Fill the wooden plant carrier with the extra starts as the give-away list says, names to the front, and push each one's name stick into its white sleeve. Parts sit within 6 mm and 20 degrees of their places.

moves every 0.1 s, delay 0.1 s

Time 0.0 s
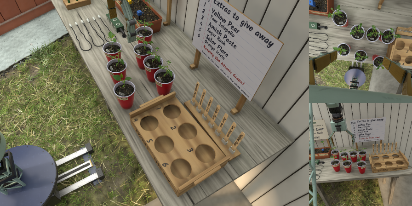C553 R466649457500600500548500412176e382495412

hold
B504500500
B513500500
B526500500
B538500500
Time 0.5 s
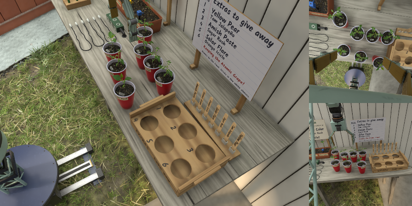C553 R472648460501600500548500412176e386495414

B549500500
B557500500
B562500499
B563501499
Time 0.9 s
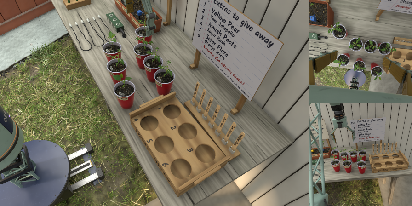C553 R493649471500600500548500412176e405495425

B561501500
B556500500
B548500500
B538500499
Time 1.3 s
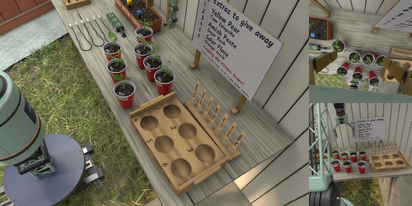C553 R513649482500600500548500412176e426495436

B526500500
B514500500
hold
hold
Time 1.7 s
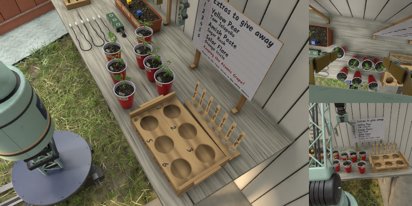C553 R517649484500600500548500412176e433495440

hold
hold
hold
hold
R496502494500496500460
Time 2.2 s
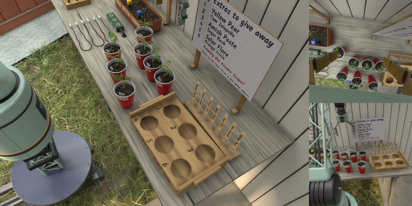C553 R517649484500600500548500412176e432495440

R492504487500490500460
R487506479500482500460
R484507473500476500460
R482508470500471500469
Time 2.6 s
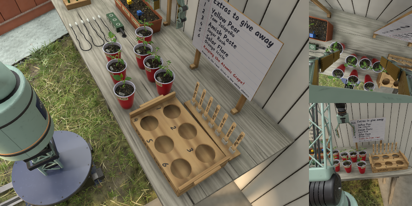C553 R512651477500600500567500426140e430492436

R482508470500469500500
R482509470499469500500
R482511471499469501500
R483515472499470501500
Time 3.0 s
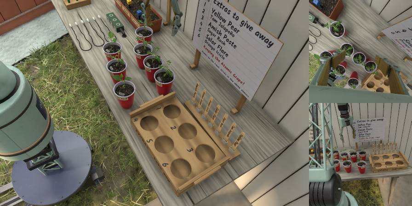C553 R506654466501600501591500458124e427488429

R485519474499471501500
R487523480499477500500
R491525486499484500500
R496521492499492501500
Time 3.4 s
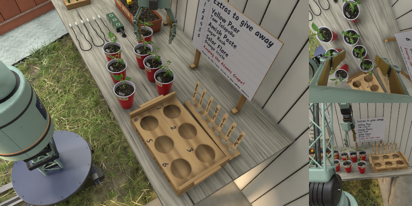C553 R500663456501600501600499494124e429489427

R498513496
R500506500499500500500
hold
hold
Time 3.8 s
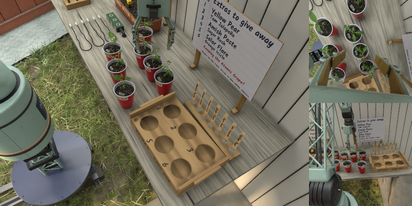C553 R499668455500600500600500499124e431491428

R500499500
hold
hold
R500508500
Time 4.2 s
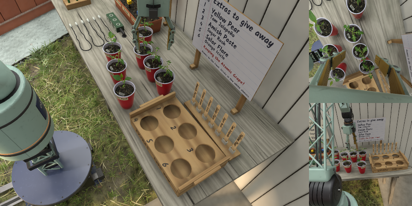C553 R499668455500600500600500499124e431491428

R500518500
R500532500
R500540500
R500536500
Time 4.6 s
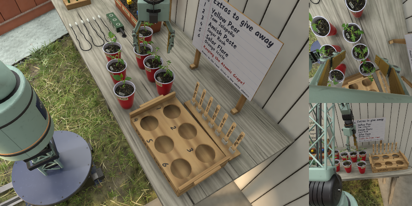C553 R499677455500600500600500499124e438496431

R499525500
R499511499
hold
hold
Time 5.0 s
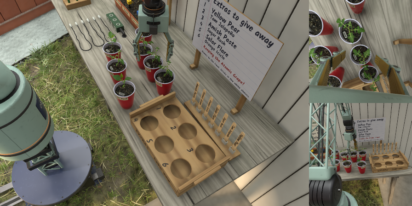C553 R499686455500600500600500499124e443500432

hold
R500504501500500500492
R500508500
R500513500
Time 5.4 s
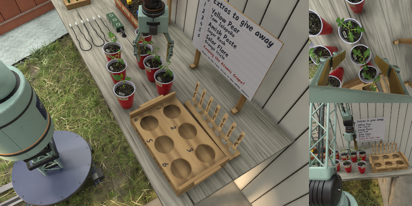C553 R499687455500600500600500499124e444501433

R500516500
R500515500
R500511500
R500505500
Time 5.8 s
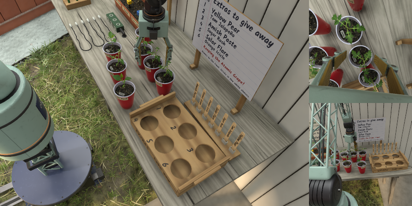C553 R499693455500600500600500499116e447504434

hold
hold
R499500500500500500468
R500500500
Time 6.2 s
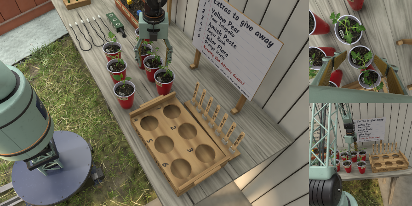C553 R499693455500600500600500499116e448505434

hold
hold
hold
hold
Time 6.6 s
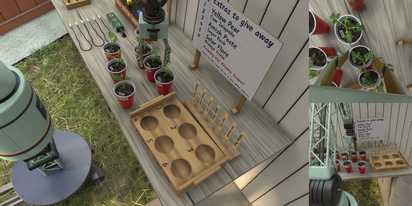C553 R499693455500600500600500499088e448505434

hold
hold
R500500500500500500494
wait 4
R500493500
R500484500
R499468500
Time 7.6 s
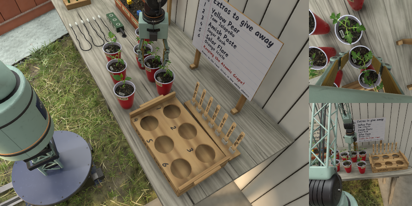C553 R499691455500600500600500499088e446503434

R500455500
R500446500
R501444500
R501444500
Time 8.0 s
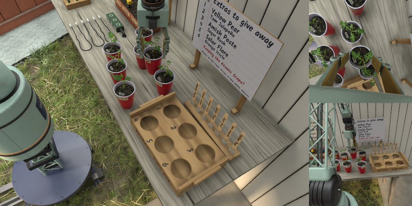C553 R499673455501600500600499499088e433492428

R500444500
R501443499
R502445495
R507453482500499500500
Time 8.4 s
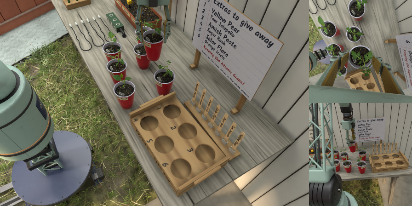C553 R499650454500600500600500499088e419482422

R511464468
R515478455500499501500
R518490449
R519499446
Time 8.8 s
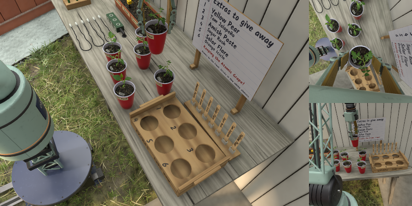C553 R505637438500600501600500500088e416479413

R519502445498499500500
R518504446498499499500
R518507447
R517514448
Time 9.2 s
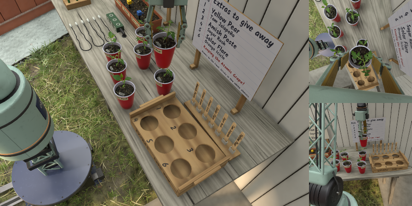C553 R511638418499600502600501501088e421481403

R516522451498499499500
R515533457
R512540465
R509549475
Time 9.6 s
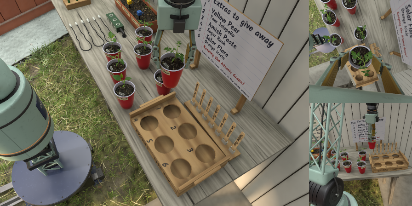C553 R518648399499600502600501502088e432487395

R505552484
R503548492
R501539497
R500526500
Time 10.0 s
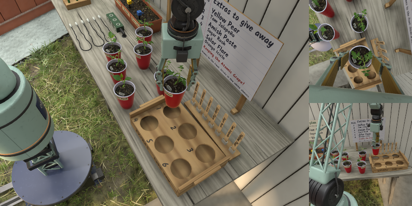C553 R520668393499600501600501502088e444495393

R499515500
R499505500
hold
hold
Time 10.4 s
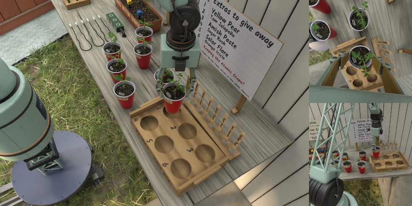C553 R520674393500600500600500502088e446497393

R500507501
R500516501
R500530501500499500500
R500536500
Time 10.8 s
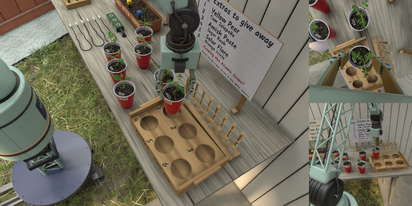C553 R520678393500600500600500502088e450500394

R500534500
R499524500
R499512500
R500506500500500500528
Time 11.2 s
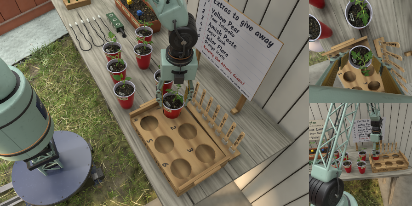C553 R520691393500600500600500503088e457507393

R500501500500500500500
hold
hold
hold
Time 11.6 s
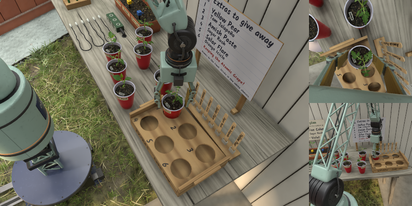C553 R520692393500600500600500503116e458507393

hold
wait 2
R500493500
R500483500
R500466500
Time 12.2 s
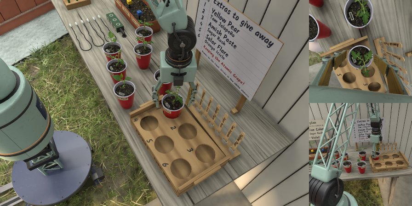C553 R520689393500600500600500503116e455505393

R499455500
R499446501
R497445504
R488451515
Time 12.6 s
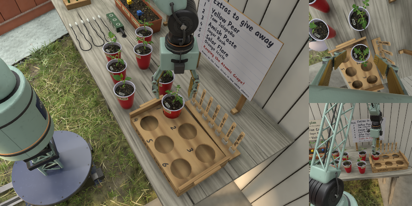C553 R519671394501600500600499503116e442494394

R477462527
R468479538
R464492543
R463500546
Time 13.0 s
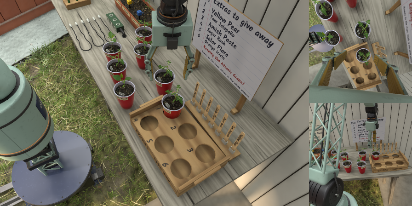C553 R510657405501600500600499503116e428485401

R462502546
R462503545
R462503545
R462502546
